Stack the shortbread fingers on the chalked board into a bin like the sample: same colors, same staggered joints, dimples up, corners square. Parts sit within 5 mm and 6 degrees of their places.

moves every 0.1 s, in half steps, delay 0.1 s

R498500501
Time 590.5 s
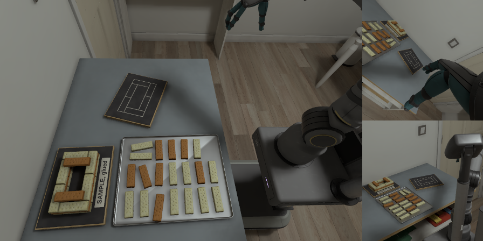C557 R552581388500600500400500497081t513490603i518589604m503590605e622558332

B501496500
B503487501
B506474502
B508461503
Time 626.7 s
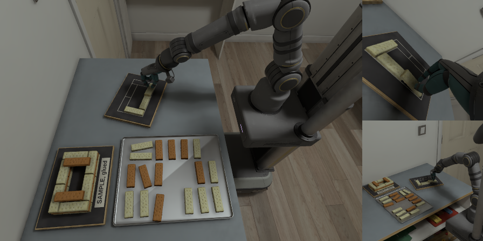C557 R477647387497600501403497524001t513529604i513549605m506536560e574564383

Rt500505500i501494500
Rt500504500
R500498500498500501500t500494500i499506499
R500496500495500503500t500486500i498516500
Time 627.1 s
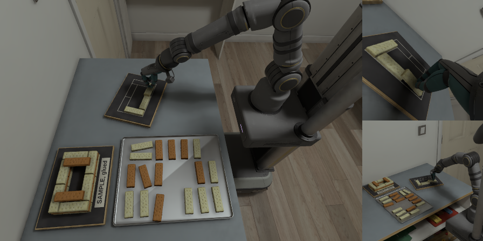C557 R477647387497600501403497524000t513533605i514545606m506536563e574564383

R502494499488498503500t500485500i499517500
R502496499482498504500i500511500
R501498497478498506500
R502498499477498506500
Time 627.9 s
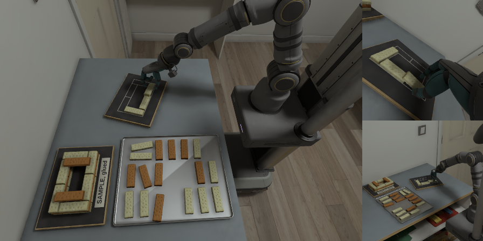C557 R478646386493599485403496523019t512517605i513562606m506537563e575563388

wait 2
R498500501
R496502502
R494506501
R496510500
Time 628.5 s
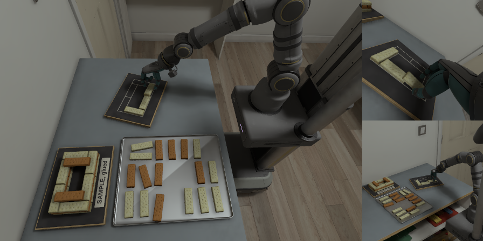C557 R477646386493599485403496523019t512517605i513562606m506537563e575563389

R497512499
R499514498
R499514498t500506500i500494500
hold
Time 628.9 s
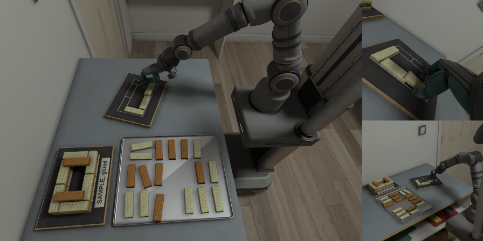C557 R477648385493599485403496523019t512517605i513562606m506537563e574564389

R498506501t500506500i500493500
Rt500505500i500493500
Rt500502499i500496499
Rt501506498i501493497m500500498
Rt501510497i502490496m500500497
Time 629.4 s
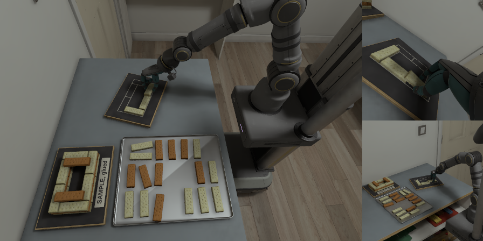C557 R477649385493599485403496523011t513522605i513556606m506537563e573564389

hold
Ri501491498m500500497
R501496502502502499500m500500497
R500488504505502497500
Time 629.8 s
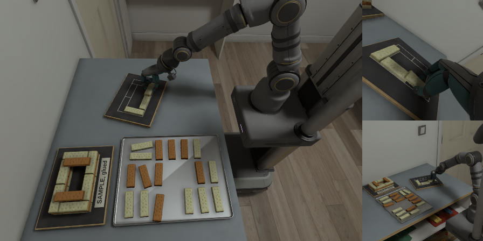C557 R477649385493599485403496523010t513523604i513555605m506537560e573564389

R502486508514502496500m500500497
R501484513522500494500
R503488512523500494500
R501490513522500494500m500500498
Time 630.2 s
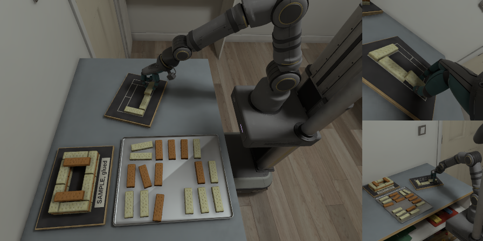C557 R477648386494599490403497524010t513523604i513555605m506537556e574564386

R502494508516502497500
R501496506
Rm500501498
hold
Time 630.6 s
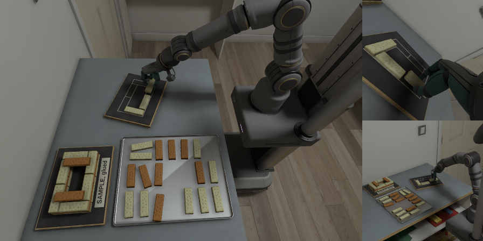C557 R477646388497600500403497524010t513523604i513555605m506537554e574564383

hold
hold
R498502501
R498506501
R500510500
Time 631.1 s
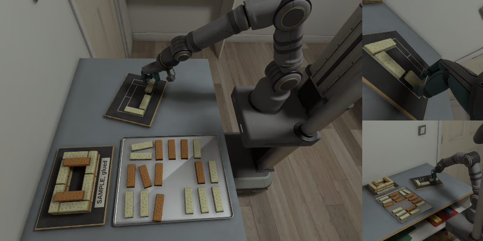C557 R477646388497600501403496524011t513523604i513555605m506538553e574563383

R500514500
R500514500
R499514498
R501514497
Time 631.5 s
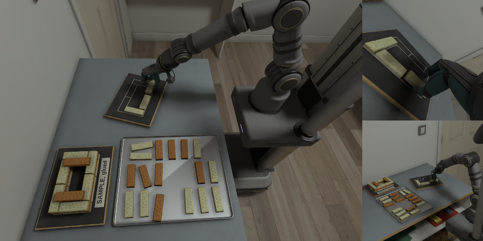C557 R477649388497600501403496524011t513523604i513555605m506538553e573564383

R500514496t500506499i501494499
R499510498t500501500i500499500
Rt500499500i500501500
Rt500499500i500501500
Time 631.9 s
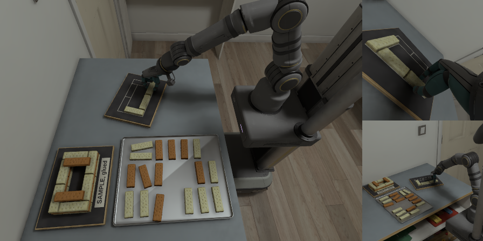C557 R477651388497600501403496524012t513522605i513556606m506538553e572564382

Rt500498500i500502500
Rt500497500i500502500
Rt500496500i500504500
Rt500497500m500499504
Rm500500505
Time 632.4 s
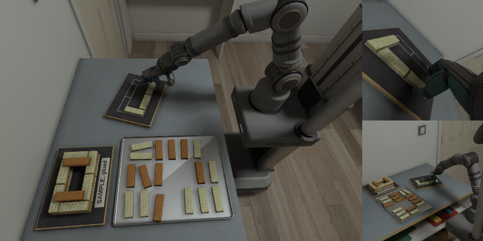C557 R477651388496600501403496524018t512518605i513560606m506538553e572565382

Rm499500506
R500490500m499500505
R499474498m500499504
R500458480500498500500m500500502
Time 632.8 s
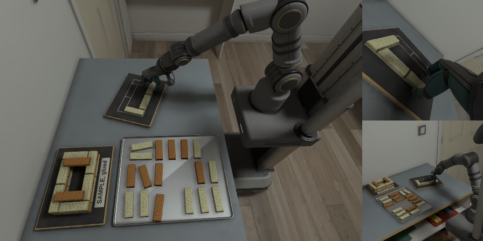C557 R477650387497600501403496524019t512517605i513561606m505537560e572564382

R500448458500496500500m500500502
R502448424500494500500
R504454395499492498500
R507462376499492498500
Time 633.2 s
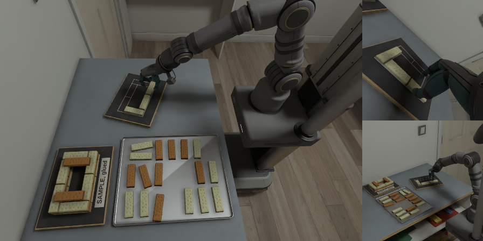C557 R478643380496600501402496522019t512517605i513561606m505537562e576563381

R511472367500490500500
R517480365500490500500
R521484363500490500500
R525490363500490500500
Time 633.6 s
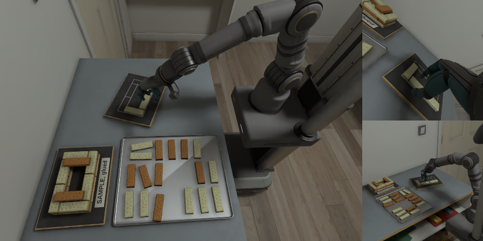C557 R480638359497600501401497517019t512517605i513561606m505537562e578563377

R529492363500490500500
R535496365500490500500
R540498367500490500500
R545502369498490501500
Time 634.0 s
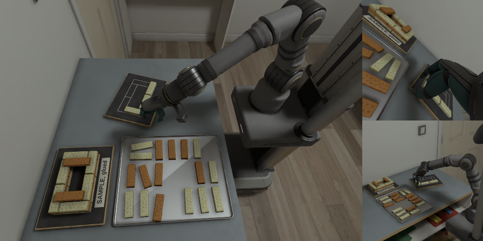C557 R484637337497600501401497511019t512517605i513561606m505537562e578564371

R550504369498490501500
R553508372499490498500
R558510372499490498500
R562514377500490500500
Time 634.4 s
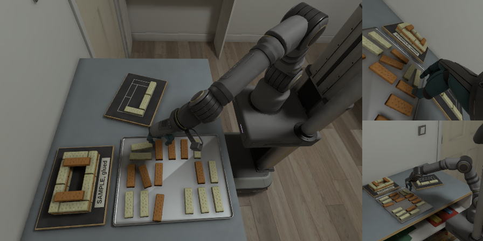C557 R492638316497600500400497506019t512517605i513561606m505537562e578565365

R566516380500490500500
R569522382500490500500
R573526385500490500500
R569532396498490501500
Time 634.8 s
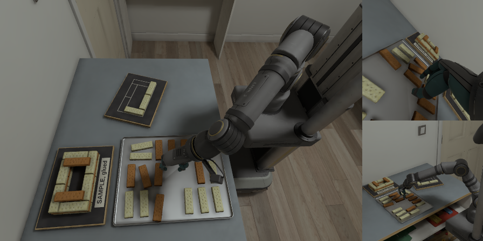C557 R503641296497600501400497501019t512517605i513561606m505537562e578569357

R566536408498492501500
R550540433
R536540455500496500500
R520530476
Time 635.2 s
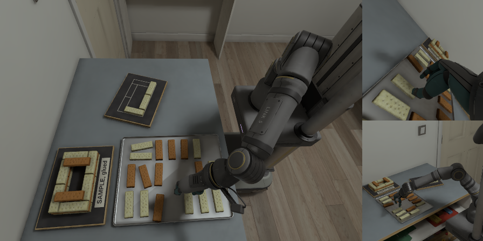C557 R513647282496600500400496497019t512517605i513561606m505537562e579573349

R510518489
hold
R500502500
hold
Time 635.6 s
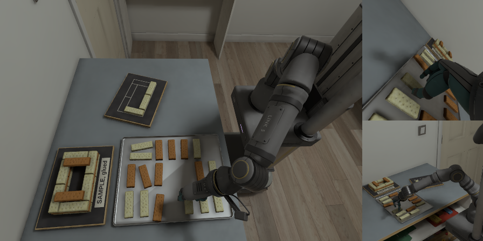C557 R515650280496600500400496496019t512517605i513561606m505537562e580575347

hold
R499502503
R499506503
R499510503
R498512501
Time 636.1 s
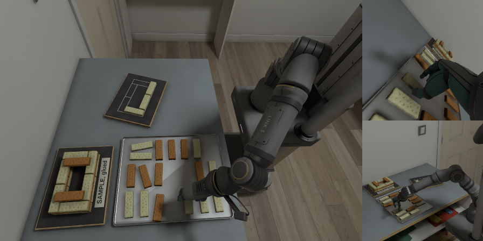C557 R515650280496600500400496496019t512517605i513561606m505537562e579575347

R498514501
R498514501
R501514502t500503500i500495500
R501510502t500505500i500493500
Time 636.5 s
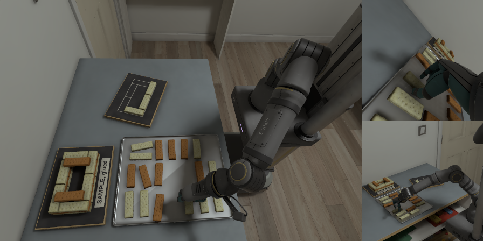C557 R515653280496600500400496496019t512517605i513561606m505537562e579576346

R501508502t500505500i500493500
Rt500505500i500493500
Rt500501500i500497499
Rt501504499i501493498
Rt501509498i502489497m500500497
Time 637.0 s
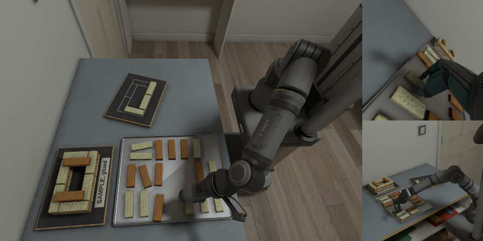C557 R515654280496600500400496496012t512521605i513555606m505537562e579576346

Ri502489497
Rt501511498
R499492503t501511497m500500497
R497478503499500498500
R491460519499496498500t501510498i501489497m500500497
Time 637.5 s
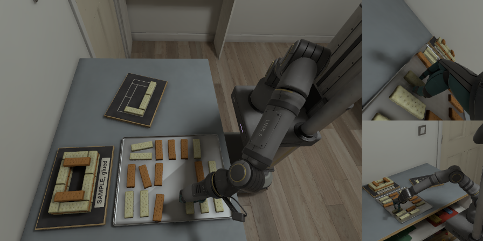C557 R515654280496600500400496496011t513522605i513554606m505537559e579576346

R482446541499488494500
R469444571500478491500m500500498
R456446600501470488500
R448454621501462488500m500500498
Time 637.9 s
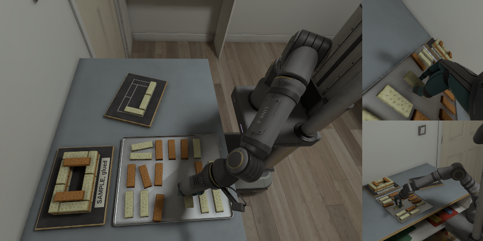C557 R513647285499600500400499491011t513521605i513553606m505537556e579572351

R442462632501458488500
R442468637502456490500
R441474639503456492500m500501498
R442478641502456495500
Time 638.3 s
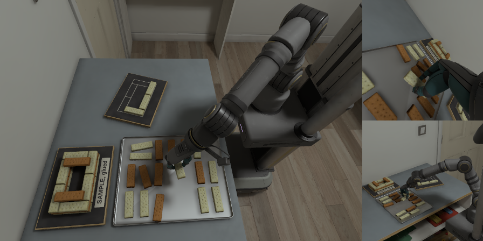C557 R504641304506600501405506470011t513521605i513553606m505537554e578565366

R440484642502456495500
R440486642503456497500
R440490642502454499500
R442492641500454500500
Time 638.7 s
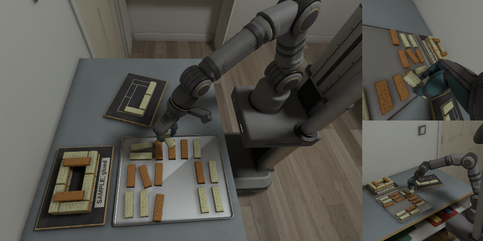C557 R495638326508600505415510448012t513521605i513553606m505538552e576563378

R442494641498454501500
R443496643497454503500
R441500644497454503500
R443504643495456504500
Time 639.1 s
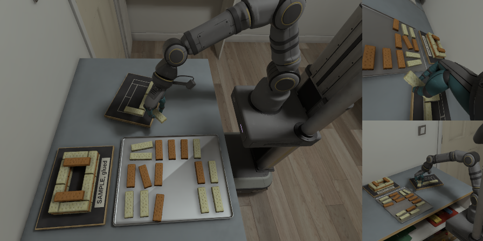C557 R486637348507600506430509429012t513521605i513553606m505538552e571565387

R443508643494456505500
R443512643492456506500
R443516643490456507500
R446522635490458507500
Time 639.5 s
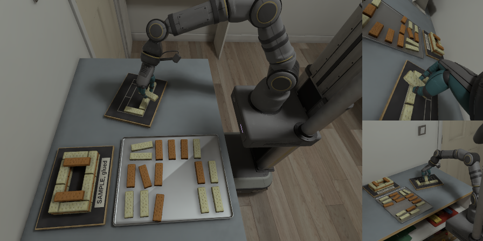C557 R476638371503600504450505414012t513521605i513553606m505538552e561573398

R451530624489462505500
R463536601491468504500
R473542574493478503500
R484536547496486502500
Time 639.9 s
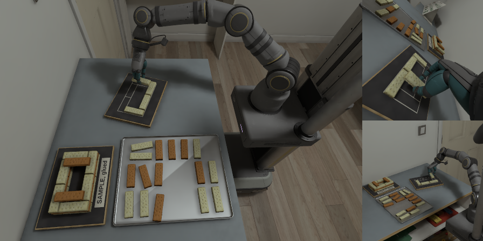C557 R468642391500600498470499405012t513521605i513553606m505538552e550589408

hold
hold
hold
hold
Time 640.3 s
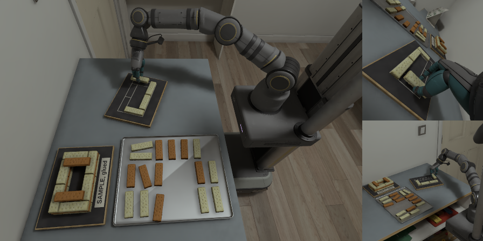C557 R466647397500600497476497403012t513521605i513553606m505538552e546598409

hold
R500502500
R500506500
R499510503
R499514503
R501514502
